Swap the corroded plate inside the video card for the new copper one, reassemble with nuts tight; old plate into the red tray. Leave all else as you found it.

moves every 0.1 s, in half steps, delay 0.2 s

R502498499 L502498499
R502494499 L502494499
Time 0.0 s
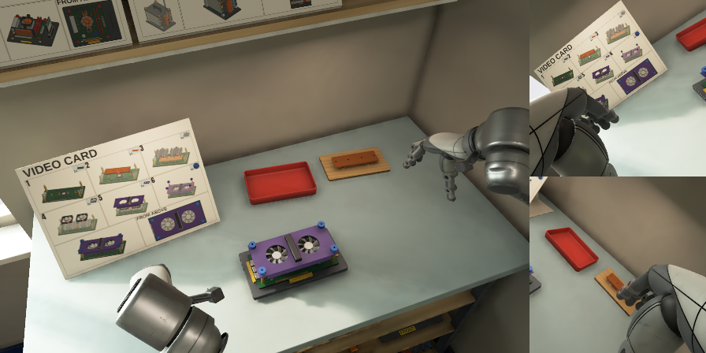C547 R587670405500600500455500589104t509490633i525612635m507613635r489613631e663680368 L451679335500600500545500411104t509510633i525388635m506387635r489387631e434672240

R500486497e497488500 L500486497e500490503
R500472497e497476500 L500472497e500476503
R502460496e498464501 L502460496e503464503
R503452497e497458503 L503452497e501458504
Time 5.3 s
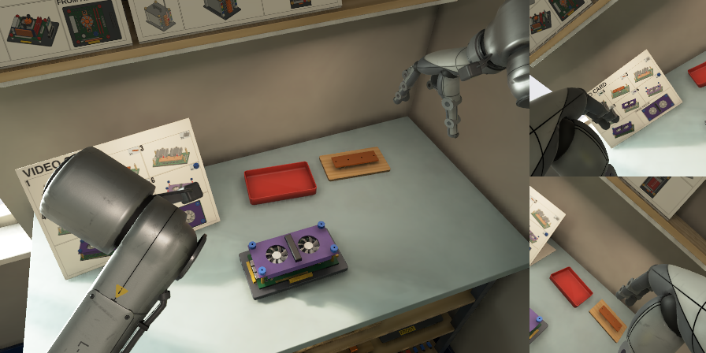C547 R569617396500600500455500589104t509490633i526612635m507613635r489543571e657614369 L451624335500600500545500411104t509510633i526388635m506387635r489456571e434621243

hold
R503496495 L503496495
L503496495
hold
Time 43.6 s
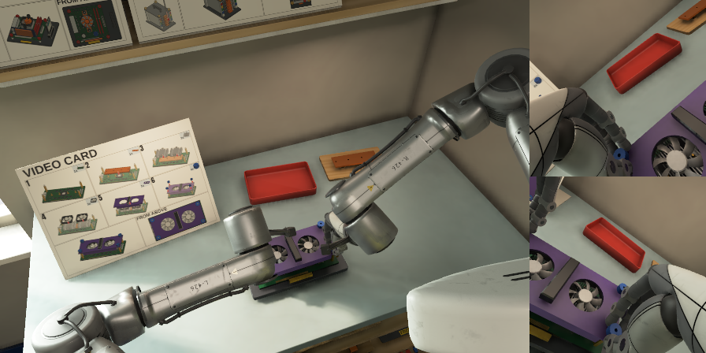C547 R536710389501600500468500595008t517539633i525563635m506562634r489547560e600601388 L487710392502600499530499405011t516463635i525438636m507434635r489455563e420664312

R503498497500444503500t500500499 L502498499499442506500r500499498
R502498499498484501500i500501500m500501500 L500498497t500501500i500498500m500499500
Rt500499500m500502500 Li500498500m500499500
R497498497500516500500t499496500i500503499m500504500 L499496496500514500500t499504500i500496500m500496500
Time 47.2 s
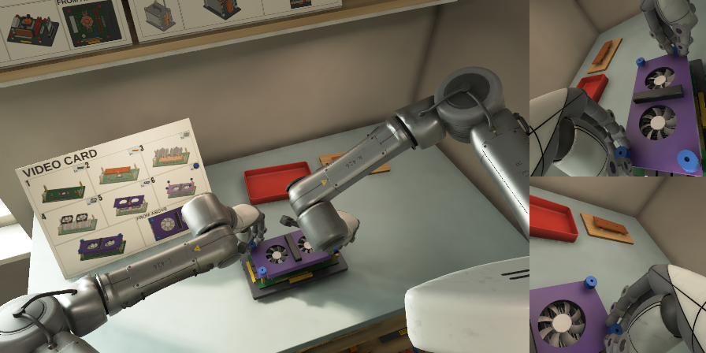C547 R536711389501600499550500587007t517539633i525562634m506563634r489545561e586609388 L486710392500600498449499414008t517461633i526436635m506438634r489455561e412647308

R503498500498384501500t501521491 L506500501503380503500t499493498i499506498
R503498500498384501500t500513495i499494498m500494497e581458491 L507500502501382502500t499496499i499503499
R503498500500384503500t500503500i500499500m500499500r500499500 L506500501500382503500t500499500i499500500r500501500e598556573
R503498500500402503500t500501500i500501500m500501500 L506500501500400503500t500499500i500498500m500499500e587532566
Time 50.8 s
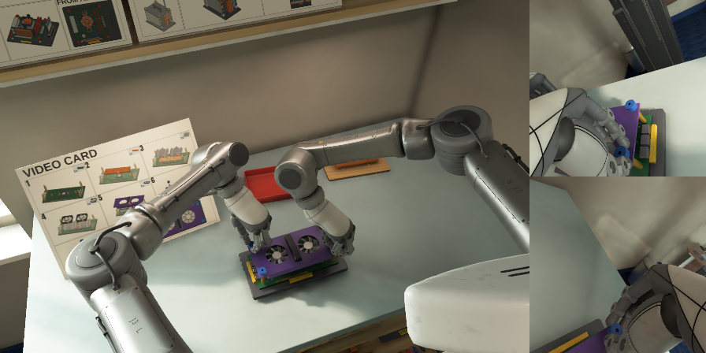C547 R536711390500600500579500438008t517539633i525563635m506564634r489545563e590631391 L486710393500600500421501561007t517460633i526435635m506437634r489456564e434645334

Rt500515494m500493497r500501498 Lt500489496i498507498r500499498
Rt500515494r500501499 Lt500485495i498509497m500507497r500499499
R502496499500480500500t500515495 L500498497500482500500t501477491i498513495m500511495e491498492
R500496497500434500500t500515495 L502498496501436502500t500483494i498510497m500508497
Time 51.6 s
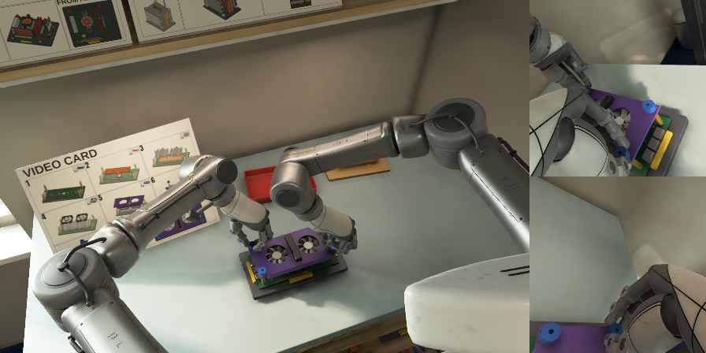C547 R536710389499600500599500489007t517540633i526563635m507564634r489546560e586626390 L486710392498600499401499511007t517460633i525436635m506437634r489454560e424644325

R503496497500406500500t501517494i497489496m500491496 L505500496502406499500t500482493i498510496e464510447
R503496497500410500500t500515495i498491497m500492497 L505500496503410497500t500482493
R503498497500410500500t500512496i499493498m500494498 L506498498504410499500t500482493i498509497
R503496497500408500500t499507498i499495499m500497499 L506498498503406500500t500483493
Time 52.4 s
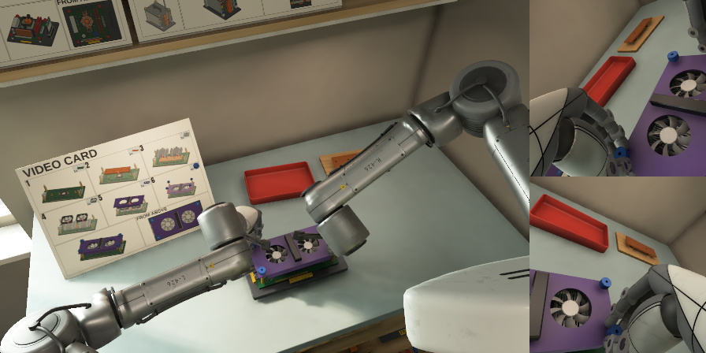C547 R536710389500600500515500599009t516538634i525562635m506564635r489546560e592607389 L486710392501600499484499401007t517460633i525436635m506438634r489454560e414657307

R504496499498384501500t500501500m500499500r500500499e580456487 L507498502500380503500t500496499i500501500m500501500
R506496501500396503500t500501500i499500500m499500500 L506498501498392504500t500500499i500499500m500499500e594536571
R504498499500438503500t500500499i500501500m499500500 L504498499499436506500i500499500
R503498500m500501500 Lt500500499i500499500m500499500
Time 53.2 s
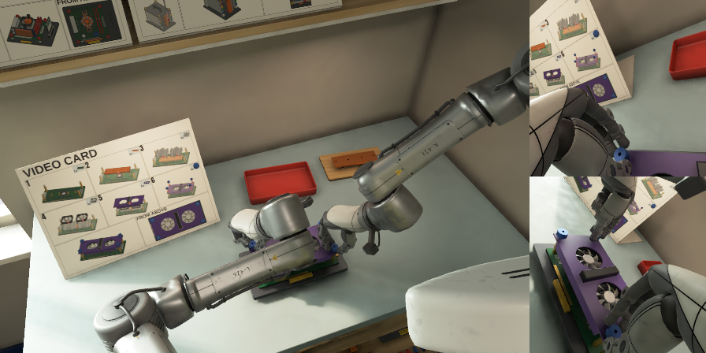C547 R537710389500600500422500562014t516535634i526564636m506566635r489546560e612593386 L487710392501600500578500438013t516464633i525434635m506435635r489454560e438675323

R496500495500616500500t500498500m501502500r500497507e426548516 L495498494502616499500i499500500e406440435
R496500495500618497500r500499506 L495498494500618497500i500501500m500498500r500501503e414434436
R496498498500618497500r500500505 L496498495500620497500t500502501i501500500r500501506e430428446
R499500498502616499500 L497498497500616497500t499503501i501499500r500501506
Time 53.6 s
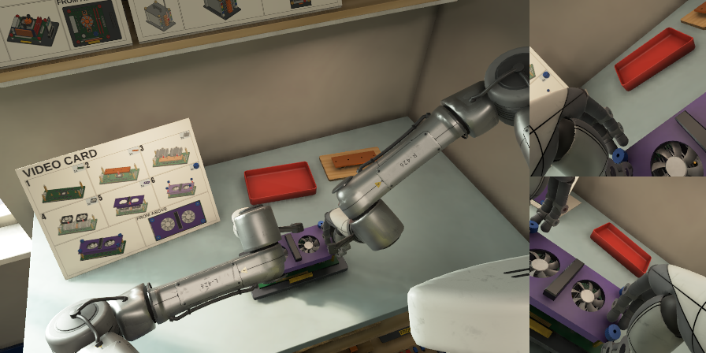C547 R536710389499600499482501598024t515530634i526571636m507570635r489543567e604601388 L487710392499600499518499402019t516466633i525431635m506432635r489454560e423666315

R500500497500606497500 L497494500500604497500r500501506
R502500499500596497500 L497496500499596496500i500499500r500501505
R502500499500590497500 L497496500499590496500r500501504
R502500499500586500500 L498494501500584497500m500499500
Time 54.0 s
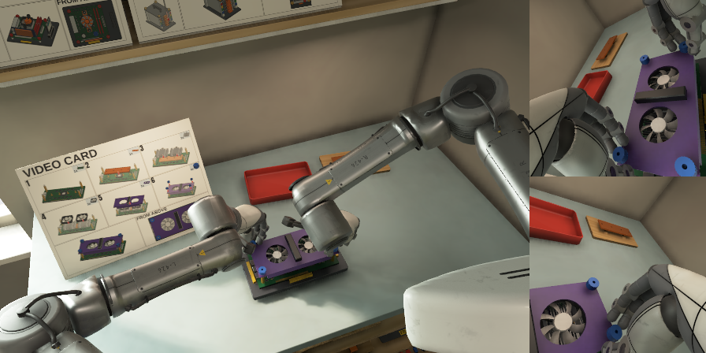C547 R536710389499600499561501580023t515531634i526571636m507570635r489544571e589610389 L487711392498600499439498421022t515469634i526430635m506430635r489456568e413649308

R502500499500584500500 L500494503500582497500e528500541
R503500500499594498500e490532500 L504494502499594498500
R501500502500606500500i500499500e492522499 L504496499497610500500
R503500503500614500500t500503500i500495499m500496500 L506496501497618500500t501497500i500503500m500503500
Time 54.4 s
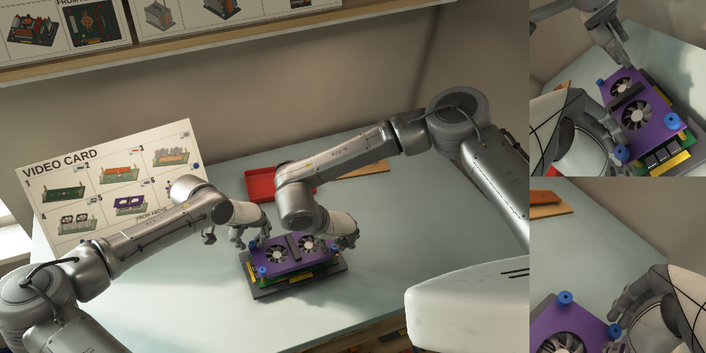C547 R536710389500600500597500524023t515531634i526571636m507570635r489544571e584619389 L486710392499600501403499474023t515469634i526430635m506429635r489456571e415639315

R504502502500616500500t501504500i500494499 L506498501497618500500t501496500i500504500m500504500
R506500501500582500500i500495500m500495500 L507496499497584500500i500504500m500504500
R504500499498534501500t500503500i500501500m499500500 L505498496496536501500t501497500i500499500m500504500
Rt500503500m500501500 Lt500497500m500504500
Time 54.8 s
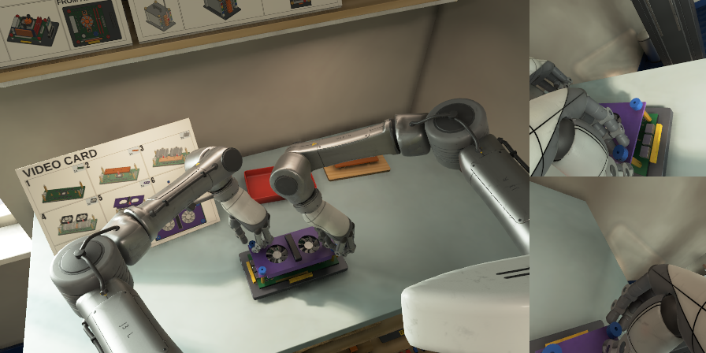C547 R535710389501600500587499451018t516533634i526567635m507568635r489544571e587626390 L486710393501600501413500548019t516467634i526432635m506431635r489456571e429644330

Rm500501500 Lt500497500m500504500
Rt500503500 L500498497t500501500i500501500m501500500
Rt500503499i499497500m500497499 Lt500493498i499505499m500503498r500500499
Rt500498500i500501500m500499500 Lt501483494i498509497m500508496r500500497
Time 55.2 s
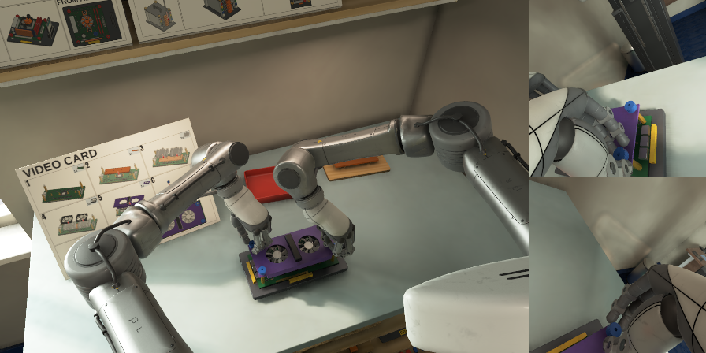C547 R536710389501600499579499438015t516537634i526568635m507568635r489544571e589628391 L486710393501600500421501562014t516463634i526431635m506435636r489456571e434644334

R503500497t500501501i500498500 Lt502475490i498512496m499512494
Rt499497501i500496500 Lt501482493i499508498m499509496r500500497
Ri500496500 Lt501485495r500500497
R502498499t500502500i500499500m500499500 Lt500486495i499506498m500508497r500500497
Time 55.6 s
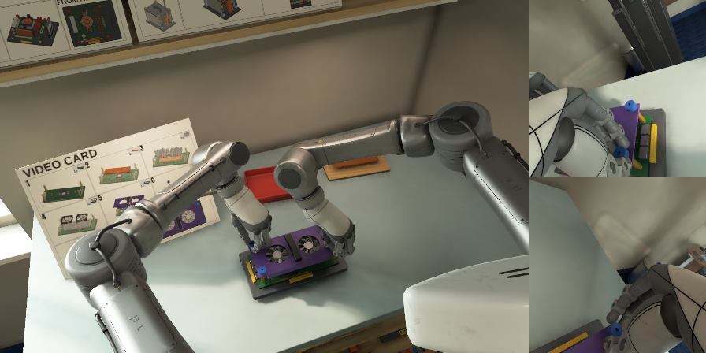C547 R536710390500600499579499438014t516537634i526567635m507567635r489544571e589628391 L486710393500600499421501562008t517460633i525435634m506436634r489456568e434644334

Rt501515496i499496498m500494498r500500499 Lt500485495i499506498r500499497
R502498499501494502500t503525491i498491496m499489495r500500497 L502498499501494502500t500485495r500499497
R500498497501454502500t503527488i498488495m499487494 L500498497501454502500t500485494r500499497e471496477
R500498497500410500500t502525489m499487494r500500497 L499498496501410502500t500485495r500499497
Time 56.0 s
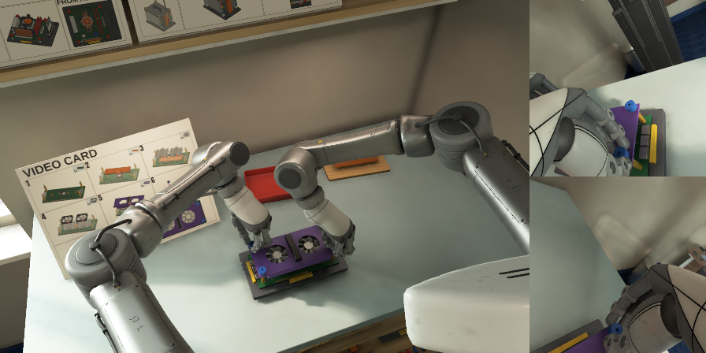C547 R536710390500600499579499439009t517540634i525564635m507566635r489544570e589628391 L486710393500600499421500561008t517460633i525436634m506437635r489456564e434644334

R498496494502388499500t502524489i498489496m500487494r500500497 L498498494502388499500t500483493i499508497m500509496e424492425
R501496492502384499500t502524490i498491497m500486494r500500497 L499498496502382499500t501480492i498509497m500511495r500499498
R503496495500394500500t502524490r500501497 L502498496502392499500t501478490i498511496m500512494r500499499
R506496498500406500500t502524490r500501497 L502500496503406497500t501479491
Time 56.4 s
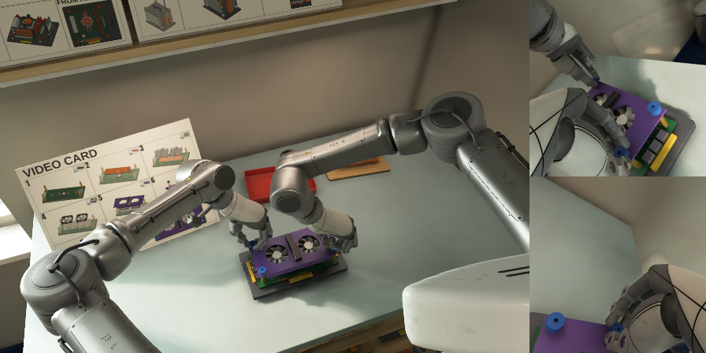C547 R535711389500600500600500502006t517542633i525562634m506566635r489544566e584622390 L486710392499600499400499498007t517459633i526435635m506436635r489454561e422642323

R506498498502412499500t502524489r500501497e505456496 L503500497502412499500t501479491e472520456
R506498498502414499500t501524489i499493497m500487494r500501497 L505498496502414499500t501479491
R506498498500414500500t501524490 L505498496503414500500t501479491
R507498499500406500500t501523490r500501498 L506498498503406500500t501479491
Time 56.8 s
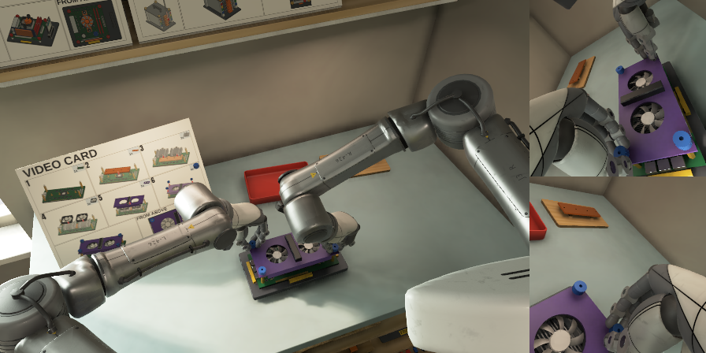C547 R535710389500600500574500567006t517541634i525561634m506565635r489545562e583612388 L486710392500600498426498433007t517459633i526436634m507436634r489454560e413640311

R507498499500394500500t501524490r500501499 L507500499501394502500t500479491
R507498499500386500500t501525489e568456499 L506500501503384503500t500479491
R507498502501382502500t501525489 L506498501503380503500t500479491
R507498502500384503500t501525489e582458490 L505498503501382504500t500479491
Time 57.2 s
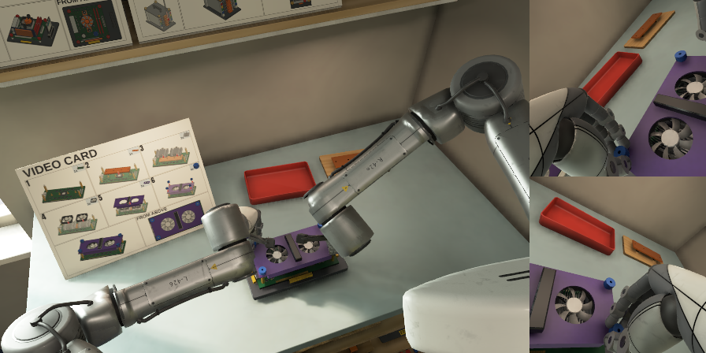C547 R536710388501600499507501600006t517541634i525561633m506565635r489546560e591604388 L487710391501600498492498400007t517459633i526436634m507436634r489454560e415656308

R505498503498384501500t501525489 L505500503498382504500t500479491e597550576
R505496503500410503500t501525489e558474489 L504498502498408504500t500479491e571510566
R504496505500458503500t500525489e542500497 L501498502499456506500t500478491e531482539
R501496504t500525489i498494498 L500496500t500478491e506476521
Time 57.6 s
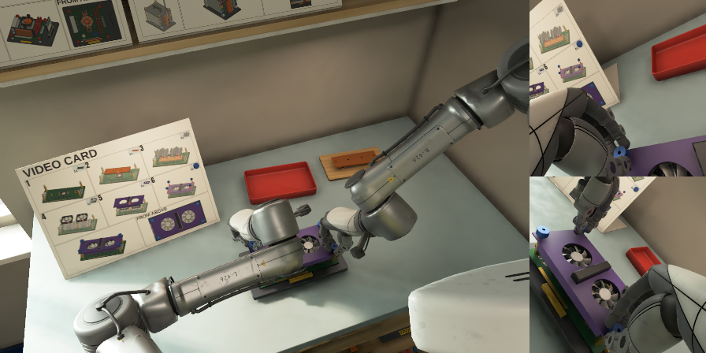C547 R537710388501600500428501569006t517541634i525561633m506565635r489546560e606594386 L487710392502600500572498430007t517459633i526436634m507436634r489454560e431671321

R500494503501500502500t500525489 L500494500t500478491e499478511
R501492504t500525489 L500492500t500478491e496480508
R501490504t500525489 L500490500t499486495i498506498m499508497e493476508
R501492502t500524490m500486493 L499492498500500500500t499487495e495480507
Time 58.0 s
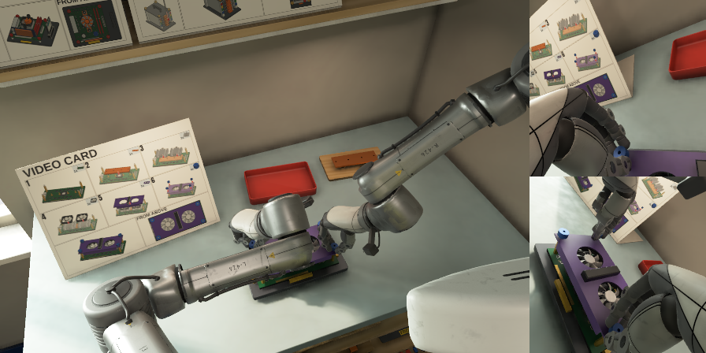C547 R537710388500600500421500561006t517542633i525561634m506566635r489546560e612593386 L487710392500600500579500439007t517459633i526436634m507437634r489454560e435667326

Rt498516494i499495499m500488495 Lt499486495
Rt498515495i499496499 Lt499486495
Rt498515494 Lt499487495
Rt497515494m500489495 L502498499t499486495
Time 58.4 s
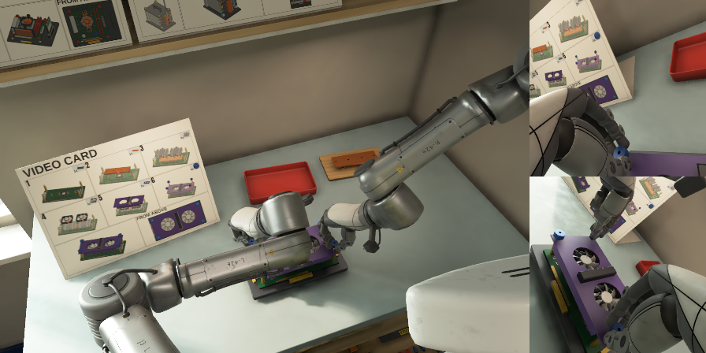C547 R537709389500600500421500562006t517542633i525562635m506566635r489546560e612592385 L487709392500600500579500439007t517460633i525435635m506437635r489454560e434663327

Rt497514494i500496498 Lt499486495
Rt497513495m501490495 Lt498486495
R499498496t497515495m501489495 Lt498486495
Rt497516494i499496499m500489495 Lt498486495
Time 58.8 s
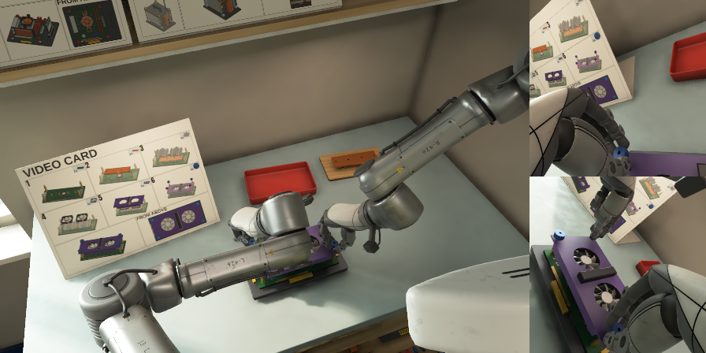C547 R537709389500600500421500562006t517542633i525562634m506566635r489546560e612592385 L487709392500600500579500439008t517460633i525435635m506437635r489454560e434663327

Rt497516494 Lt498486495
Rt497516494 Lt498486495
Rt497516494 Lt498486495
R500498497500502500500t497516494 L500498497500502500500t498487495
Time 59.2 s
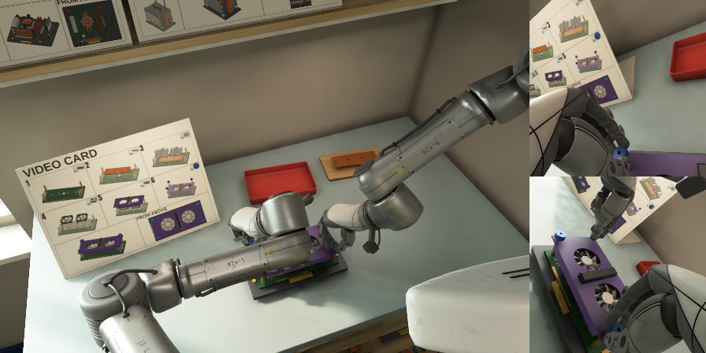C547 R537709389500600500421500562007t517541633i526562634m506566635r489546560e612592385 L487709392500600500579500439008t517460633i525435635m506437635r489454560e434663327

R504492499500514500500t497516494 L496492498500516500500t498487495e482474497
R510488502500532500500t496516494 L488486502500532500500t498487495e463458486
R517494505500556500500t497517493m500488494 L478492502500554500500t498485494i499508497e445460464
R522502505500574500500t497520492i498494498m500486494 L473500504500574500500t498482493i499509496m500509495e432460445
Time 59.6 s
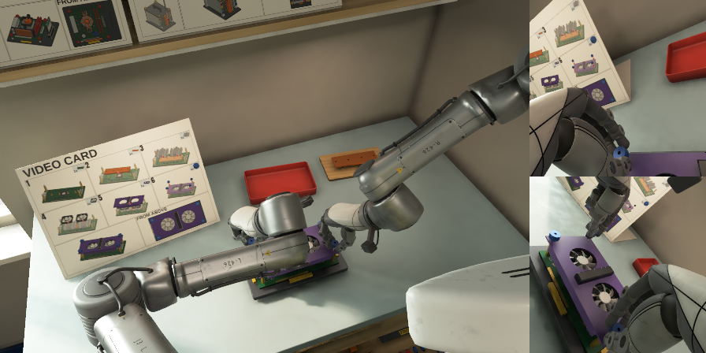C547 R537708389500600500426500568007t517541633i526562634m506566635r489546560e612592385 L487708393500600500573500432008t517460633i525435635m506437635r489454560e432661327

R523506507502582499500t497522490i498493497m500485492 L468504505502582499500t498480492i499510496m500511495e430462433
R523508507500584497500t498523490i498492497 L468506505500584497500t498479491i498511496e436464431
R526512507500584497500t497524490m499484492 L467510504500586497500t498479491e447462438
R528512509502584499500t497523490 L468510505500586497500t498479491e457454450
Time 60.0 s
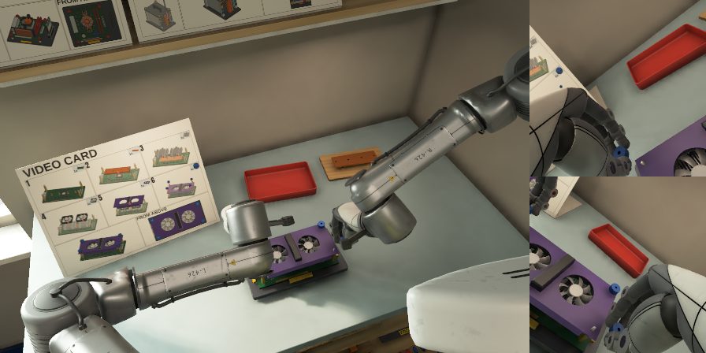C547 R542708391500600500474500596006t517542633i525562634m507566635r489546560e610598387 L481708394499600499527499404007t517460633i526436634m507437634r489454560e419652317

R528512509502584499500t497523490 L471510505500586497500t498479491e472442471
R526514507500582497500t497523490 L471510505500582497500t498480492m499512494
R523514507499574498500t497523490 L474510506502574496500t498480492
R522514505500566500500t497523490 L477508506502564496500t498480492
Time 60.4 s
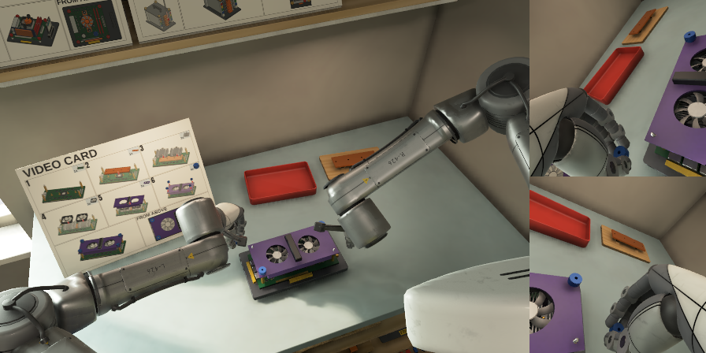C547 R548711393500600500537500593006t517542633i525561634m507566635r489546560e603606390 L474712395499600498463498407007t517459633i525436634m507437635r489454560e410641307

R519514505502560499500t497523490 L475508507502560499500t498480492
R521514506500560497500t497523490 L477510506500560500500t498480492e517504527
R521514506500562500500t497523490 L481512505500560500500t498480492e515560519
R522520505500568500500t497523490 L480518504499568498500t498480492
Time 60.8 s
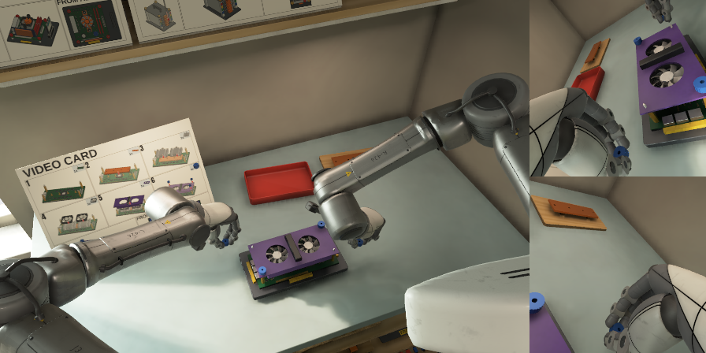C547 R552714394500600500573500568006t517542633i525561634m507566635r489546560e600614391 L469714397499600500427499432007t517459633i525436634m506437634r489454560e411628310

R525526508500576500500t496523490 L475526505497578500500t497480492
R525534508500570500500t496523490 L480532504497574500500t497480492m500511495
R521540506500554500500t496523490 L487538503499558498500t497480492
R514536501500534500500t496523490 L493534501500536500500t497479492
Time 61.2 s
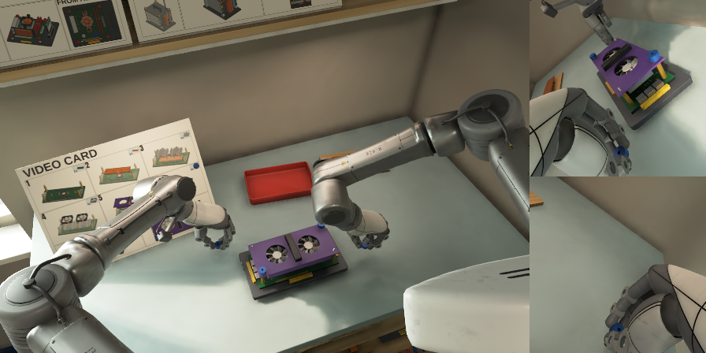C547 R557719397500600500599500514006t517542633i525561634m507566635r489546560e601623392 L463720398500600500401500485007t517459633i525436634m506437634r489454560e416640316

R506526498t496523490 L496528495t497479492
R502516496t498512496i499496499m500491497 L499518496t498489496i499505498m500506497
R500508497t500499500i500499500m500499500 L500508497498500501500t500500499i500500501m500501500
Ri500501500m500501500 L502502499t500501500i500499500m500499500
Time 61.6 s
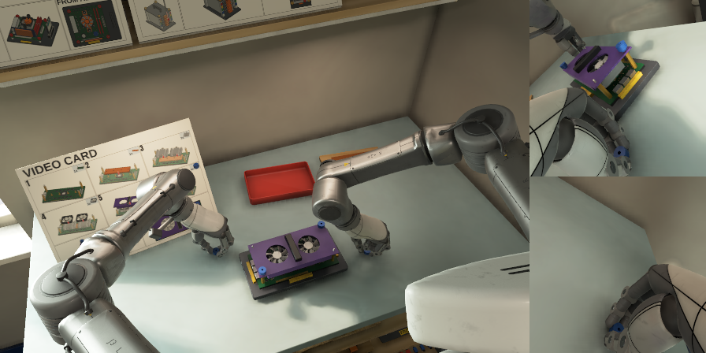C547 R559727397501600500600499493006t517542633i525561634m507566635r489546560e602631392 L461727399501600500400501507007t517460633i525436634m507437634r489454560e422648322

hold
Rt500500499i500501500m500501500 Li500499500m500499500
Ri500501500m500501500 Lt500500499i500498500m500499500
Rt499495500i500506500m500505500 Lt499504500i500494500m500494500
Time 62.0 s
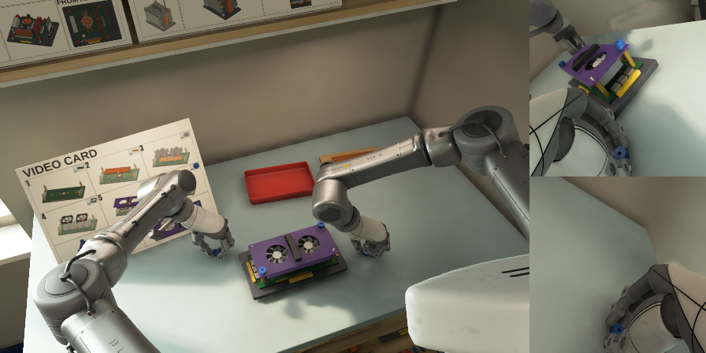C547 R559727397500600500600500494010t517540634i525563634m507568635r489546560e602632392 L461728399500600500400500507011t517462633i526435634m507436635r489454560e423649323

Rt498488501i500511501m500510500r500498505 Lt498511500i500489500m500489500r500502505
Rt497485501i500510501m500512500r500497507 Lt498511501i500488500m500489500r500503507
Rt497485501m500510500r500498508 Lt498510501i500492501m500495501r500503507
Rt498488500m500501500r500499506 Lt499506501i500499501r500501506
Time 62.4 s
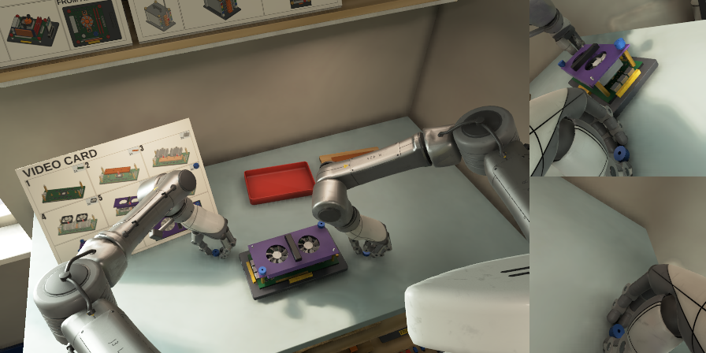C547 R559727397500600500600500494024t516533633i525571635m507575635r489545563e602632392 L461728399500600500400500507025t516468633i526426635m507427635r489455563e423649323

Ri500502500m500496500r500500504 Lt499505501i500503501
R502498499500502500500t500501500i500501500m500497500 L500496497t500500501i500502500m500501500r500500503
R502486499t501505500m500496500r500500501 L500484497t500497500
R502474499t501510499i500496499m500498499 L502470499t501486497i499505498m500506498r500500499e499482506
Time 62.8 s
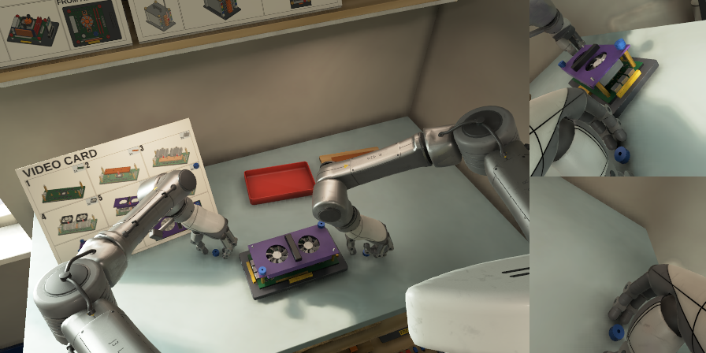C547 R559727397500600500600500494040t514521634i525574635m507579635r489543570e602632392 L461727399500600500400500507036t514476634i526422636m507424635r489457570e423649323

R502466499t501519496i499491498m500492498r500500497e500476500 L502462499t500499500i500502500m500501500r500499500e502486509
R502462499t500499501i500501501m500500501r500500501 L503458495500502500500m500499500e498478504
R496456498500502500500t499497501i500503501m500501501r500500501 L516450487500508500500m500497501r500500501
R488448502500506500500t499492502i501505501 L531442478500514500500t500502500
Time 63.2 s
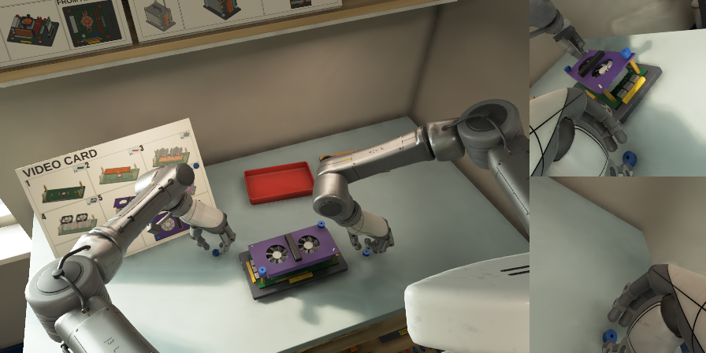C547 R559722398500600500600500493020t516535632i525569634m507572634r489543569e603628392 L461721399500600500400500507027t515470634i525426635m507428635r489456571e422646322

R472440510500518500500 L548442464500524500500
R453440515500530500500 L559452452500534500500
R437452520500538500500e438486496 L570462446499538498500
R428468525500542500500e422492493 L573470444497538500500
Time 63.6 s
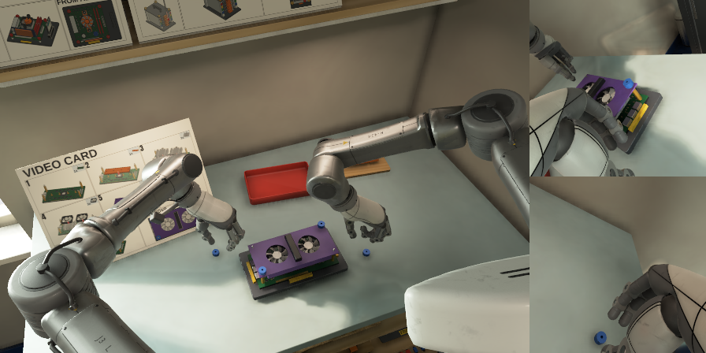C547 R554710399500600500599500483031t515527634i526574635m507575635r489543571e603623392 L469710393500600501402499521032t515473634i526425635m507425635r489457571e420639321

R423478526500544500500e423510491 L574478442497540500500
R426486524501544502500 L573484444499540498500
R440492521501536502500 L562488452499532498500
R459498513501526502500 L546494465499524498500e520502522
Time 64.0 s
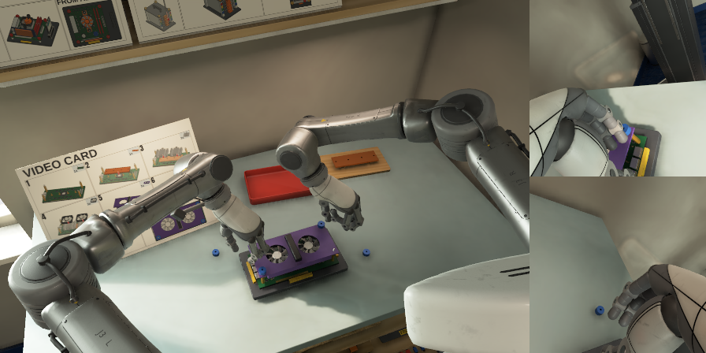C547 R538703405501600499588499452031t515527634i526574635m507575635r489543571e588621390 L484704381500600500413500549032t515473634i526425635m507425635r489457571e421635323

R478500505501514502500 L528498480
L509498492498504501500
hold
hold
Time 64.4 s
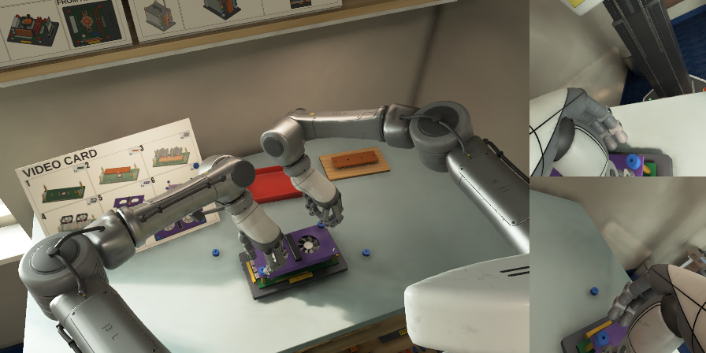C547 R530703407501600499579499438032t515527634i526574635m507575635r489543571e579626388 L492703375500600500421500561032t515473634i526425635m507425635r489457571e423635326

hold
hold
R504498499
hold
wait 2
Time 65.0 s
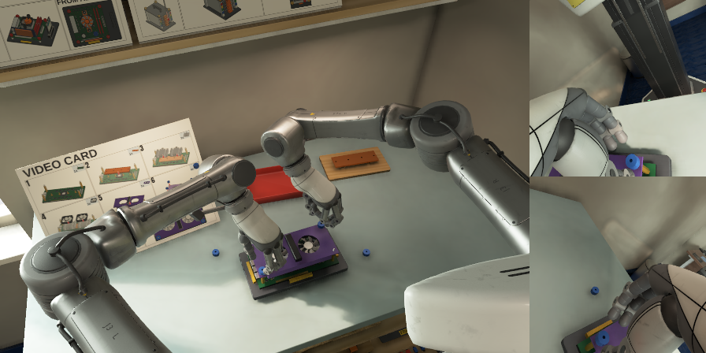C547 R530703407500600499579499439032t515527634i526574635m507575635r489543571e579626388 L492703375500600500421500562032t515473634i526425635m507425635r489457571e424635326

R502512499 L503512497
R503526497 L503526497
R503530497 L503530497
R502524499t500502500i500499500m500499500 L503524497t500498500i500502500m500502500
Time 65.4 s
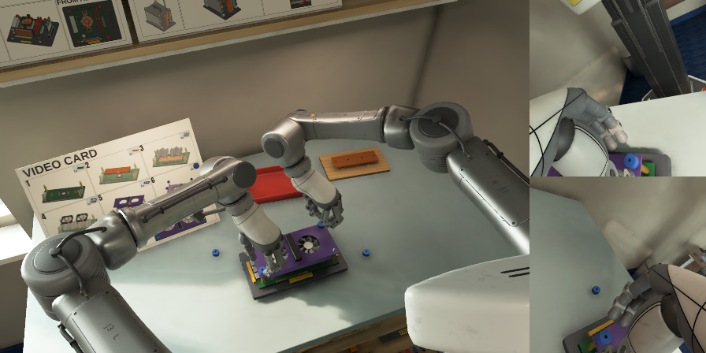C547 R530705407500600499579499439032t515527634i526574635m507575635r489543571e579627388 L492705375500600500421500561032t515473634i526425635m507425635r489457571e424636326

R500516497t501505500i500495500m500495500 L502516499t501495500i500505500m500505500
R502508496t501508500i500492500m500492500 L502508499t501492500i500508500m500509500
R503502497t502510500i500490500m500490500 Lt502490500i500510500m500510500
Rt501503500i500495500m500495500 Lt500494499i500503499m500503499r500500499
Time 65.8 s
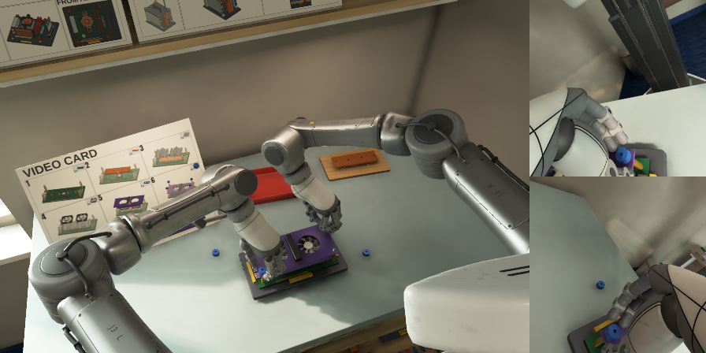C547 R530710407501600499579499439025t515530634i526571635m507572635r489543571e578630388 L492710375500600500421500562025t515470634i526429635m507429635r489457571e424639326

Rt500503500i500496500m500495500 Lt500501500i500501500m500501500r501500500
Rt500502499i499498499m500498499 Lt500500501m500501500r500500501
Rt501510497i499494498m500495498r500500498 Lt500499500m500501500r500500501
Rt501511496i499494498m500494497r500500497 Lt501487496i499506498m499506497r500500498
Rt501513496i499493498m500493497r500500497 Lt502478491i498511496m499510495r500500497
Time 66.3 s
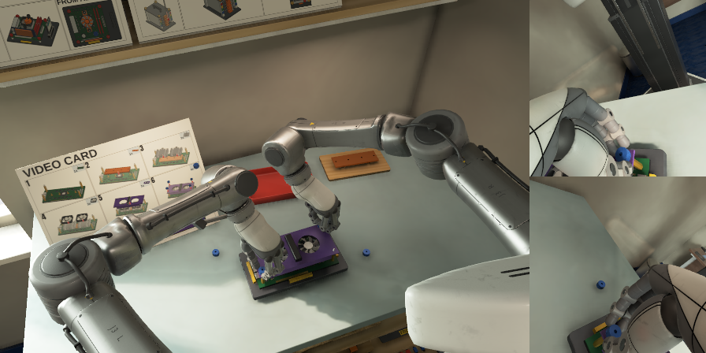C547 R530710407500600499579499439012t516537634i526564636m507565636r489543571e578631388 L492710375500600500421500562015t516465634i526434636m507435635r490457571e424639326

Rt501514495i498492497m499492496r500500497 Lt502476490i498513495m499512494r500500497
Rt501515495m499491496r500500497 Lt502478490r500500497
Rt501516495i498491497m500490496r500500497 Lt502478491i498513495m500512495r500500497
Rt501516495r500501497 Lt502478491r500500497
